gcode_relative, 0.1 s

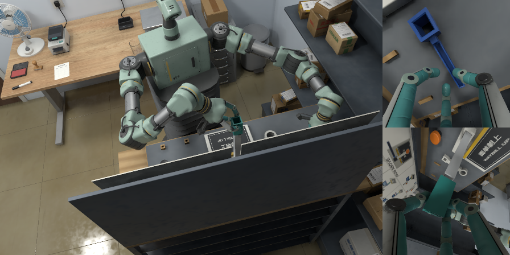R 510 51 1207, 17 65 -74, -97 24 -1, 19, tips 0 -42 146, 5 3 146, -4 3 146. L 579 407 921, -2 -9 -100, -98 20 0, 30, tips 0 23 147, 20 -11 147, -20 -12 147. Base. Camera 1103 -262 2137, -56 13 -82, 40 91 -12

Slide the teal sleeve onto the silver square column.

T1 G91 G1 X0.1 Y0.0 Z-4.1 A0.0 B0.0 C0.0 S33.7
T2 G91 G1 X0.0 Y0.0 Z0.0 A0.0 B0.0 C0.0 S29.8
